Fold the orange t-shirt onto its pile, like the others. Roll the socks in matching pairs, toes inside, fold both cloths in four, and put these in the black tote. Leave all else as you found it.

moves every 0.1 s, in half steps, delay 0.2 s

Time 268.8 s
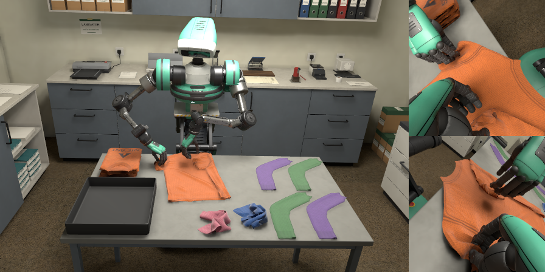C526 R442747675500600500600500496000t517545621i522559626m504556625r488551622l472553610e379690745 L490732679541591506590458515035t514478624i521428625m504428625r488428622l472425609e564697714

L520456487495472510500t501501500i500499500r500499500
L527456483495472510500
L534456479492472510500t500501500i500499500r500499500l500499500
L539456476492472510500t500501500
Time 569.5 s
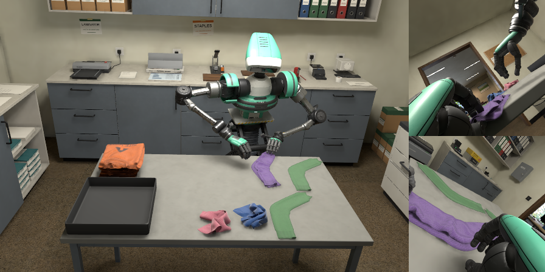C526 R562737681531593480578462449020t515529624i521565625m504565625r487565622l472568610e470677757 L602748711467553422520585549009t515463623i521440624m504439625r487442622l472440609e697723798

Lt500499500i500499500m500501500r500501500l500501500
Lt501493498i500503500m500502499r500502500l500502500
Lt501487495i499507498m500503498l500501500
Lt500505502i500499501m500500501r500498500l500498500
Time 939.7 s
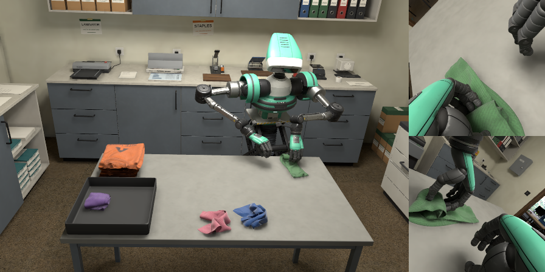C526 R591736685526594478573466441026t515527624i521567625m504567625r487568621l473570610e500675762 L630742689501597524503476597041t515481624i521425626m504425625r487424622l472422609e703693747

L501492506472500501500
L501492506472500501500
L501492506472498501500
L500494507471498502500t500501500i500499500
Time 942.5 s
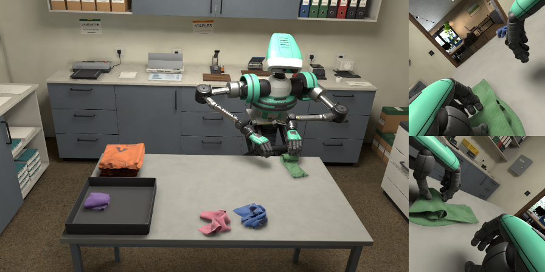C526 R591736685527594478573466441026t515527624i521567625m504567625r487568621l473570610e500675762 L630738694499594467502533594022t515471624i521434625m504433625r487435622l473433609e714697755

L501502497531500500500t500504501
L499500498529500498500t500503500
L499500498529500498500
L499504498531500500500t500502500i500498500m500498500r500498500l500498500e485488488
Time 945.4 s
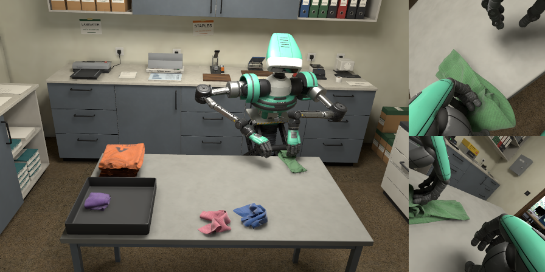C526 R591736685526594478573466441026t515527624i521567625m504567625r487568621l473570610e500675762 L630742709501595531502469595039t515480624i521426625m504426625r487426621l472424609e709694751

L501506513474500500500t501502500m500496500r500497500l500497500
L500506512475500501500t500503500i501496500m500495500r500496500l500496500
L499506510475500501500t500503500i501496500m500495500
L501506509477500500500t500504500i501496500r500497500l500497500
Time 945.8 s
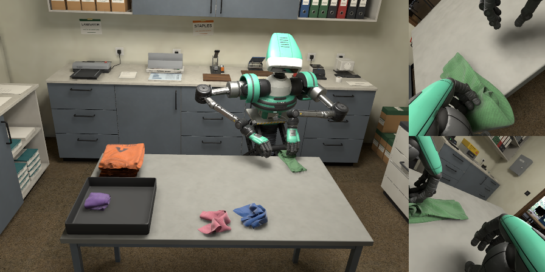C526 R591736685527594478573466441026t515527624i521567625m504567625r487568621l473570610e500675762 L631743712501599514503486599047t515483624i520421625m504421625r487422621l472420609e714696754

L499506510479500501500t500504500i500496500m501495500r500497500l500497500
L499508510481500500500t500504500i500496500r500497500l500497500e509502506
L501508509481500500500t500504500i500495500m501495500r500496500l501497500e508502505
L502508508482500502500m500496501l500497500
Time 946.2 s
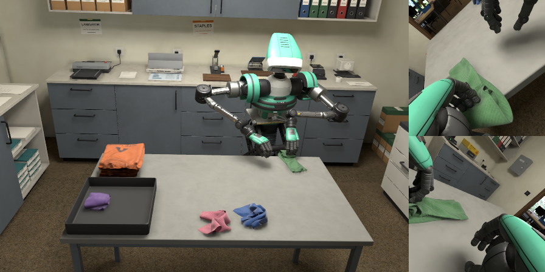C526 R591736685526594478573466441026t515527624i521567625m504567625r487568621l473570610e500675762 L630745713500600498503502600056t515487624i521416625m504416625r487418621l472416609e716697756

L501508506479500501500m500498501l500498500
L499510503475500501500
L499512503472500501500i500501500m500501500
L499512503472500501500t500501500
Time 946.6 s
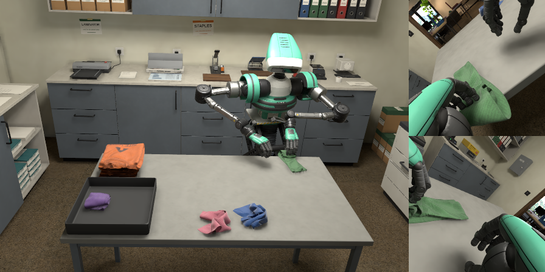C526 R591736685526594478573466441026t515527624i521567625m504567625r487568621l473570610e500675762 L631746714500598482503518598063t515490624i521412625m504412626r487415621l472413609e717699758

L499510503474500500500e498512504
L501512502474498500500t500502500m499500500r501498500l500499500e497510502
L501512502472498501500i500500501
L501512502475500501500t500498500i500503500m500502500r500501500l500502500
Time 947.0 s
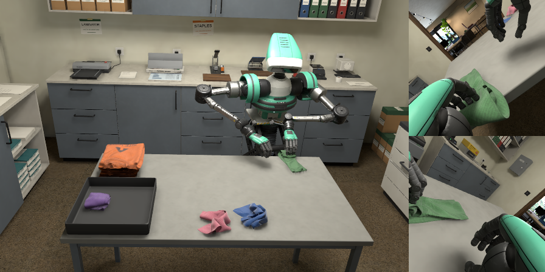C526 R591736685526594478573466441026t515527624i521567625m504567625r487568621l473570610e500675762 L630748714499594465503535594063t515491624i521413625m504413625r487415621l472413609e717702759

L500508500479500501500t500496500i500502500m500501500r500505500l500505500
L501506497484500500500t501489500i500505500m500502500
L500504496488500500500t500497500m500504500
L499502494488500500500t500496500m500502500r500503500l500502500
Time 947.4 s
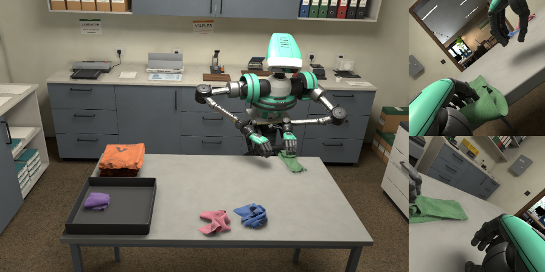C526 R591736685526594478573466441026t515527624i521567625m504567625r487568621l473570610e500675762 L631750714499585448502552585061t515490624i521414625m504414625r487415621l472415610e716705760

L499502494486500499500t500487498i500509499m500505499r500504500l500503500
L501504494484500500500t500498500i500504500m500504500r500504500l500504500
L501504494482500502500i500504500m500505500r500503500e493504497
L501504497482500502500t500503501i500504500m500504500r500504500l500503500
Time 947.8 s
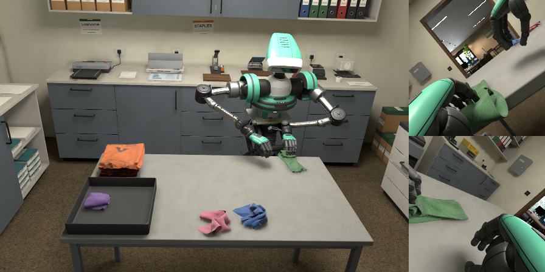C526 R591736685526594478573466441026t515527624i521567625m504567625r487568621l473570610e500675762 L630750712499579438502562579044t515479624i521421625m504418625r488420621l472419609e715707760

L500502496481500500500m500505500
L500504496478500499500t500497500i500502500m500501500r500504500l500504500
L500504496477500500500t501487498i500506500m500503500r500504500l500504500
L500504496479500501500t500498500i500503500m500504500r500502500l500502500
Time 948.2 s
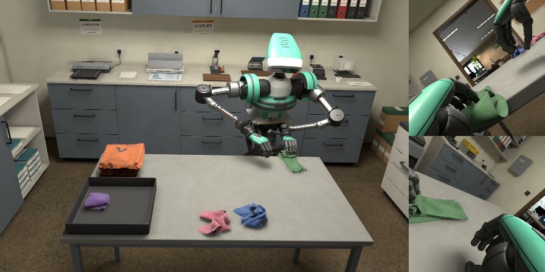C526 R591736685526594478573466441026t515527624i521567625m504567625r487568621l473570610e500675762 L630750711498569428502572569042t515481624i521424625m504423625r488424621l472422609e713709760

L501504497487500501500t500493499i500505500m500503500r500504500l500503500
Lt499505501i500501500m500502500r500500501l500499500
hold
Lr500499500
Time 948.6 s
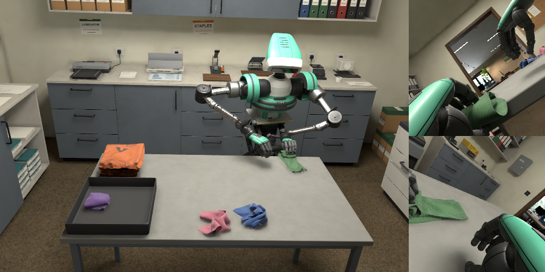C526 R591736685526594478573466441026t515527624i521567625m504567625r487568621l473570610e500675762 L630750710498559420502580559033t516475624i521427625m504426625r488427621l472426609e711710760

Lm500501500
hold
Lm500502500
Lt500498500i500503500m500503500r500503500l501503500
L500498500t500496500i500502500m500501500r500506500l501506500
L500496500t501490498i500505499m500502499
L500494500t500497500i500505500m500505500l500503500
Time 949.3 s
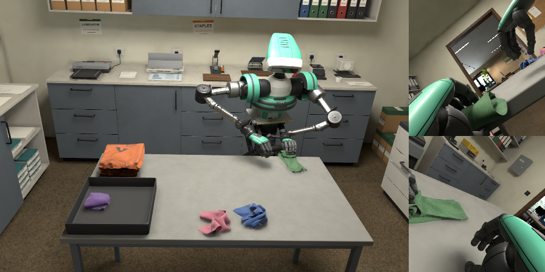C526 R591736685526594478573466441026t515527624i521567625m504567625r487568621l473570610e500675762 L630750710498559419502581559035t515478624i521428626m504428625r488428622l472426609e711710760

L501494502t500494498i500505499m500502499r500503500l500502500
L499494503502500499500t501484496i499510498m500505499r500503500l500503500
L499494503t503472490i499516496m500508498r500503500l500503500e499494494
Li499514496e497494495
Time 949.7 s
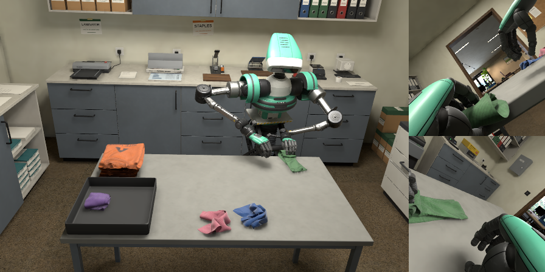C526 R591736685526594478573466441026t515527624i521567625m504567625r487568621l473570610e500675762 L631749710498559420502581559026t515472624i521431625m504431625r488432622l473430609e712710760

Lt502482492i500513496m500507498r500504500l500503500
Lt502486494l500503500
Lt502489496i500512497m500506499r500504499l500503500
Lt501491497i499510497m500505499l500502500
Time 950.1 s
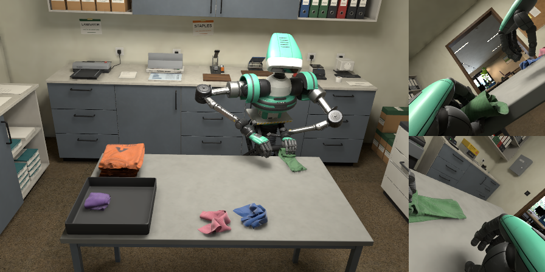C526 R591736685527594478573466441026t515527624i521567625m504567625r487568621l473570610e500675762 L630749710498560420502580560010t516459621i521435625m504434624r487435622l473434609e712709759

Lt501489496i499511497m500505499r500504499l500502500
Lt502482493i499515496m501507498l500502500
Lt502481492
Lt502480491i500516495m501508497
Lt502479491i499517494r500503500l500501500
Li499517494
Lm500509497r501504500l500501500
Li500518494l500501500
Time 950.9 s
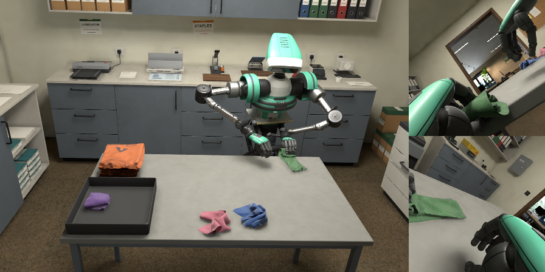C526 R591736685526594478573466441026t515527624i521567625m504567625r487568621l473570610e500675762 L630749710498560420502580560009t516459622i521435625m504436625r487438622l472438609e712709759

Lt503479490
Lm500509497r500504499l500501500
Lt502478490
hold
Ll500501500
Li499518494
L501494497507498500500
L500488496514498501500
L500478493522498501500
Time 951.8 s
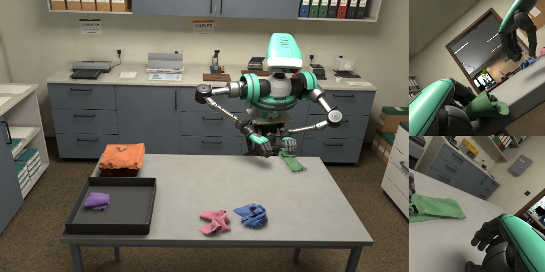C526 R591736685526594478573466441026t515527624i521567625m504567625r487568621l473570610e500675762 L631748710499561421502579561009t516460622i522436626m504436625r487439623l472441609e712709759

L501472490528498499500i498518494m501509497
L501472490531498500500e512474493
L499474491531498500500t502477489e508474490
L501476490531496500500m500509496r500504499l500501500
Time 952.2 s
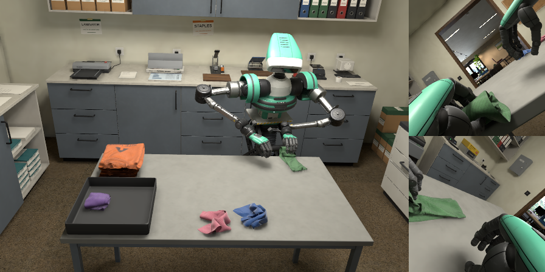C526 R591736685526594478573466441026t515527624i521567625m504567625r487568621l473570610e500675762 L631744709500573432501568573008t516460622i521436626m504437625r487440623l472441609e714706759

L500478488532496502500i500518494
L502480487532498502500
L501480486531498500500t503476489
L502482485531498500500m500509497e497478488
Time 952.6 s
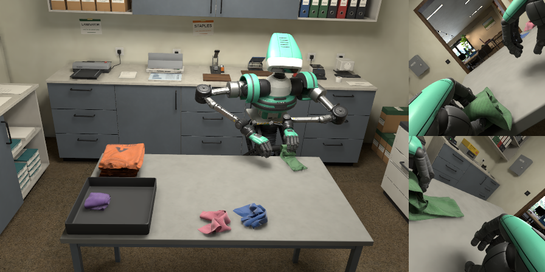C526 R591736685526594478573466441026t515527624i521567625m504567625r487568621l473570610e500675762 L631740707500587451499549587008t516461622i521437626m504438625r487441622l472442609e715702758

L500482484532498502500e494478487
L500484484532498502500i499518494e493482488
L501486483532496502500t503474488r501503499l500501500
L501488483532496502500m501509497
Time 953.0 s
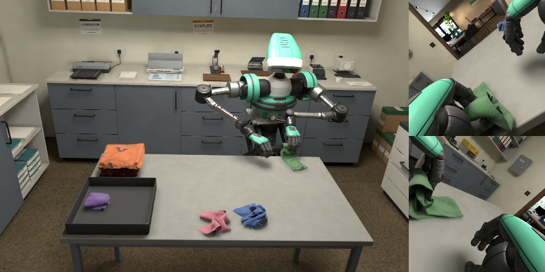C526 R591736685526594478573466441026t515527624i521567625m504567625r487568621l473570610e500675762 L631737704501597475497525597008t516461623i522438626m504438625r487442622l472442609e715697755

L501490483532498502500i498518493
L501494483531498500500r500503499
L501496483531498500500t503473487m500509496
L502498485532498502500
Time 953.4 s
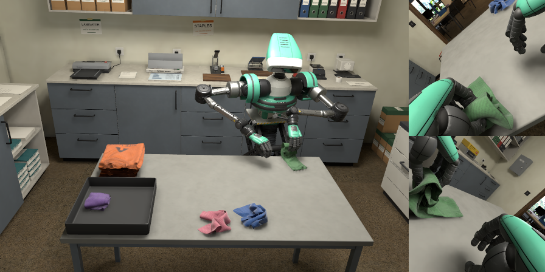C526 R591736685526594478573466441026t515527624i521567625m504567625r487568621l473570610e500675762 L631735702500600496494504600008t516462623i521439626m504439625r487442622l472443609e712695753

L502500485533498503500
L503504482530498503500
L501506483530498503500e477490486
L502506485530496503500t503472487
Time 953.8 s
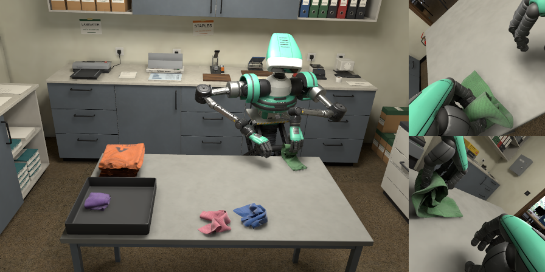C526 R591736685526594478573466441026t515527624i521567625m504567625r487568621l473570610e500675762 L631735699499598520493480598008t516462623i520439625m504440625r487443622l472443609e708694750

L502506485532496502500
L501508486532498502500
L501510486530500503500l500501500
L502518487530500503500
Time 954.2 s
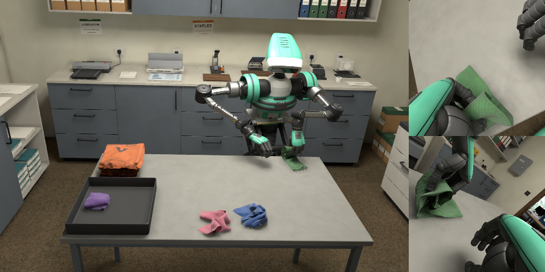C526 R591736685526594478573466441026t515527624i521567625m504567625r487568621l473570610e500675762 L632736696496591542492458590008t516462623i520439625m504440625r487443622l472443609e702693747

L502524487530498503500
L502522492524498501500
L501516494515500502500
L501510497508500502500
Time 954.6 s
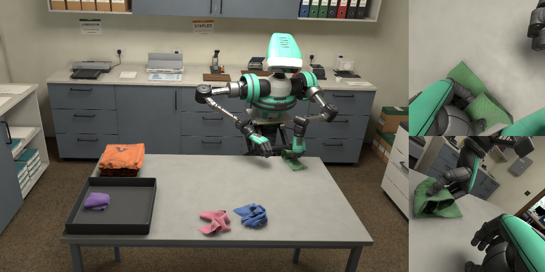C526 R591736685526594478573466441026t515527624i521567625m504567625r487568621l473570610e500675762 L632740694494578562492438578008t516462623i520439625m504440625r487443622l472443609e692693744

hold
hold
hold
hold
hold
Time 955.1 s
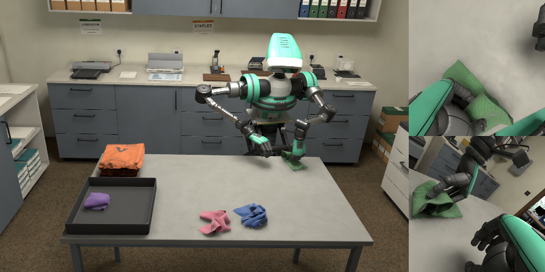C526 R591736685526594478573466441026t515527624i521567625m504567625r487568621l473570610e500675762 L632742694494576565493435575008t516462623i520439625m504440625r487443622l472443609e691694744

L500498500497502499500t502478491i500514495m501506498
L500498500494502499500t501481492i500512496
L501496497493502500500t501486495i500510497m500504499r500501500l500498500
L501496497493502500500t500497499i500503499m500501500r500497500l500494500
L501498497487502498500t499505500i500498500m500498500r500494500l500494500
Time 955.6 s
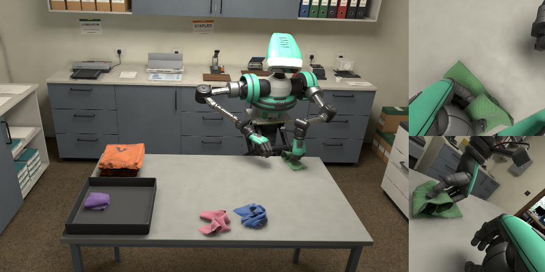C526 R591736685526594478573466441026t515527624i521567625m504567625r487568621l473570610e500675762 L632741694495578562493437578009t516463624i521439625m504440625r487443622l472443609e692694744

L501500497485500498500t499505500i500499500l501494500
L501500497486500499500t499507500i500496500m500495500r501493499l501493500
L498500497486500499500r501497499l500496500
L500500496487500498500t499507500i500494499m500494500r500495500l500494500
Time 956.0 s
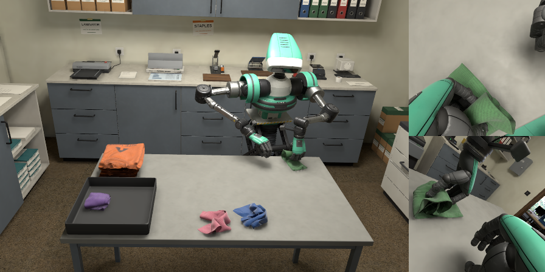C526 R591736685527594478573466441026t515527624i521567625m504567625r487568621l473570610e500675762 L632741693496583555493444583017t515469624i521437626m504437625r487437622l472436609e694694745

L501500497490500499500t499504500i500497500m500498500r500498500l500497500
L501500497487500498500t500507500i500496500m500496500r500495500l500495500
L501500497483500499500t500502500r500496500l500496500
L501498497483500499500t501502500i500496500m500496500r500495500l500495500
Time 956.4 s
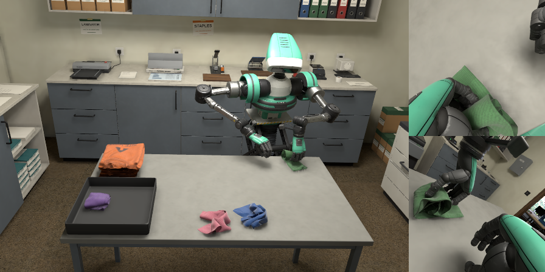C526 R591736685527594478573466441026t515527624i521567625m504567625r487568621l473570610e500675762 L632742692497589546493454588031t514477624i521431625m504431625r488432621l473430610e697694746

L500498496486500499500m500497500e517494504
L500498496486500499500t500503500i500496500m500496500r500496500l500496500
L501498494486500499500t500502500i500498500
L501498497488500500500t500505500i500496500m500495500r500495500l500495500
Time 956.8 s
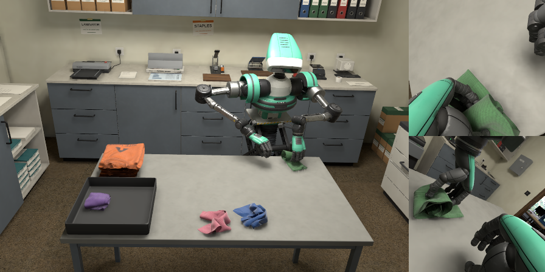C526 R591736685526594478573466441026t515527624i521567625m504567625r487568621l473570610e500675762 L632742690497594535493465593038t515480624i521427625m504427625r488426621l473424610e701694747

L501498497490500499500
L501500497i500497500
Lt500501500
hold
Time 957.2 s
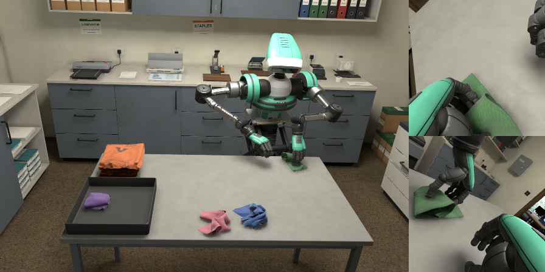C526 R591736685526594478573466441026t515527624i521567625m504567625r487568621l473570610e500675762 L632742689498596529493471596047t515484624i521423625m504422625r488422621l472420610e702694747

hold
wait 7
L500498500490500499500t500502500i500498500m500498500r500497500l500498500
L501496497483500499500i500497500l500497500
L501494497481500500500t500505500i500495500m500496500r500495500l500496500
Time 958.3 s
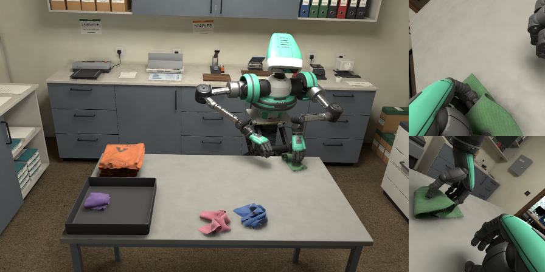C526 R591736685526594478573466441026t515527624i521567625m504567625r487568621l473570610e500675762 L632742689498596528493472596048t515485624i521422625m504422625r488422621l472419610e702694747

L501494497483500499500r500497500
Li500498500
Lm500499500
hold
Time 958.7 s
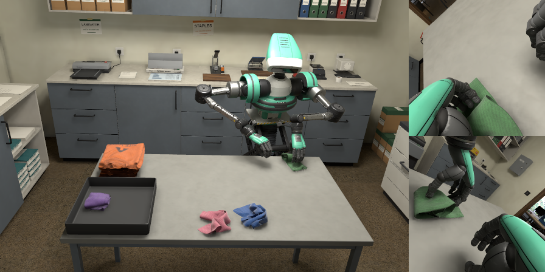C526 R591736685526594478573466441026t515527624i521567625m504567625r487568621l473570610e500675762 L632741688499599515493485599057t515489624i521417625m504418625r488417621l472415610e705694749

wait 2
L499494503487500498500t500499500
L500492504477500497500
L501492506473500498500
L501492506473498498500t500501500
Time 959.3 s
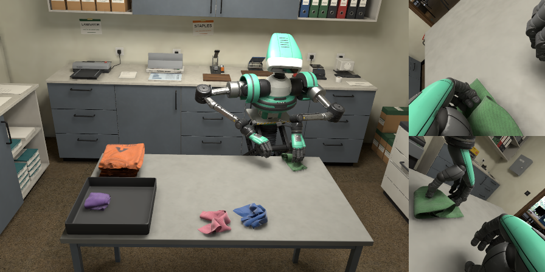C526 R591736685526594478573466441026t515527624i521567625m504567625r487568621l473570610e500675762 L632741688499599512492488599057t515489624i521417625m504417625r488417621l472415610e705695749

L499490506473500498500
L499490506473500498500i500499500m500499500r500499500l500499500e514498508
L499492506473500498500
L499492506473500498500t500502500i500498500m500498500r500498500l500498500
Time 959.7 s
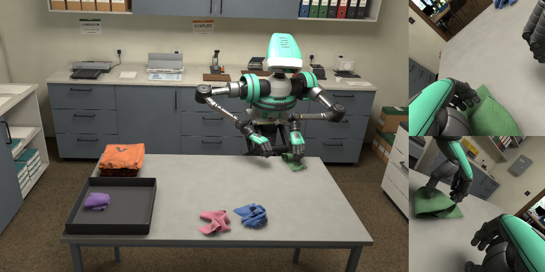C526 R591736685526594478573466441026t515527624i521567625m504567625r487568621l473570610e500675762 L632739688501600491492509599057t515490624i521417625m504417625r488417621l472415610e709696751

L500494507473500498500
L500492504476500499500t500502500i500498500m500497500r500498500l500498500
L500492504476500499500t500502500i500498500r500498500
L500494504477500497500t500499500i500500499m500501500r500502500l500502500
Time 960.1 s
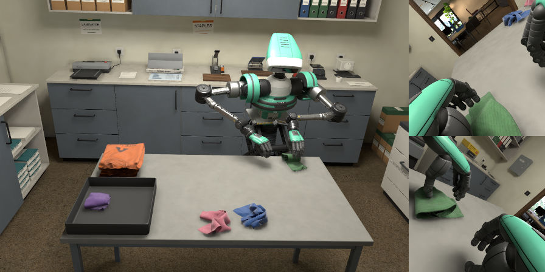C526 R591736685526594478573466441026t515527624i521567625m504567625r487568621l473570610e500675762 L632737689502595469493531595061t515491624i521415625m504416625r487415621l472412610e711697753

L500496507483500499500t501494500i500503500r500507500l500507500
L500500507488500500500t500497500i500502500r500502500l500500499e500500500
L499500510490500499500t500498500i500502500r500504500l500502499
L499500510490500499500t500491500i500506500m500503500r500504500l500504500
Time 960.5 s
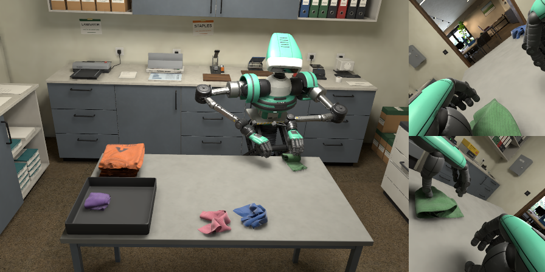C526 R591736685526594478573466441026t515527624i521567625m504567625r487568621l473570610e500675762 L632735689503590456493544590060t515490624i521415625m504415625r487417621l472415610e712698754

L499502510489500497500t500498500i500502500m500502500r500502500l500502500
L501502509487500498500t500496500i500505500m500505500r500504500l500505500
L498500508486500499500t500498500i500505500m500505500
L499502510486498499500t500496500m500505500r500505500l500505500
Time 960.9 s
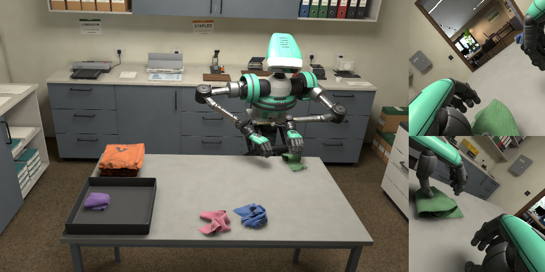C526 R591736685526594478573466441026t515527624i521567625m504567625r487568621l473570610e500675762 L632736691504585448494552585050t515484624i521420625m504418625r487421622l472418609e712699754

L499502510485498498500t500496500i500505500m500505500r500504500l500503500
L499502510483500499500t500496500i500505500m500505500r500505500l500505500
L499502510480500498500t500496500m500505500
L499502510483500499500i500501500m500501500r500504500l500505500e497502499
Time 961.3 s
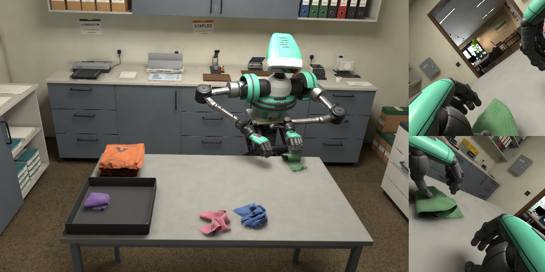C526 R591736685526594478573466441026t515527624i521567625m504567625r487568621l473570610e500675762 L632736692505579439494561579040t515480624i521426625m504424625r487426622l472424609e712701755

L499502506497500499500t501487498i500506499m500504499r500504500l500504500
L501500502513500502500t500497500i500503500m500504500r500502500l500502500
L500500500523500503500t500496499i500503500m500503500r500504500l500503500
L500500500524500501500t499503501i500500501r500501500l501500500
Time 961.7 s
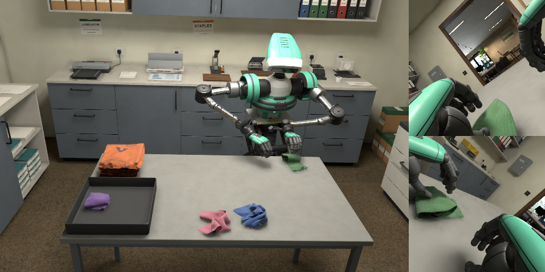C526 R591736685526594478573466441026t515527624i521567625m504567625r487568621l473570610e500675762 L632736694505574433494567574031t515475624i521430625m504428625r488431622l472429609e711701755

L500500500526500500500t500499500r500503500l500503500
L502502499527500502500t500495499i500502499m500502499r500503500l500503500
L501502497528500504500t500499500i500502500m500501500r500501500l500502500e502486496
L499502498530500503500t500497500i500503500m500502500r500503500l500503500
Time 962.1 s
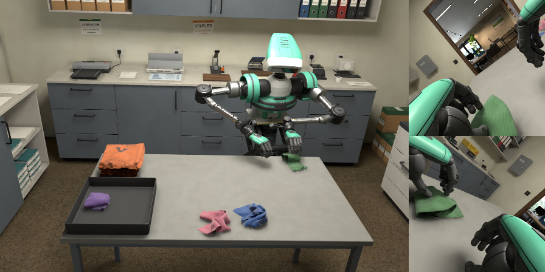C526 R591736685526594478573466441026t515527624i521567625m504567625r487568621l473570610e500675762 L632737694505586449493551586026t515472624i521432626m504431625r488434622l472432609e712700755

L499500498530502503500t500495499i500504499m500502500
L502502499530502503500i500504499r500503500l500503500
L501500497530500503500t500497500m500502500r500502500l500502500
L501502497530500503500t500501500i500500501m500501500
